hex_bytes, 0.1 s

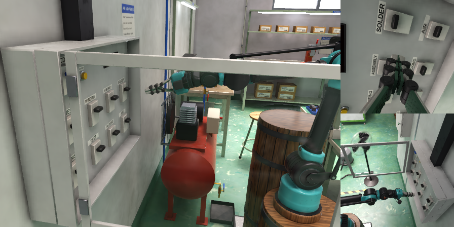R -79 276 1082, -93 31 20, 30 95 -6, 0. Camera 1521, 1 33 94, 100 -3 0

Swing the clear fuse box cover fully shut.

7387CB7207D58067FFFF1
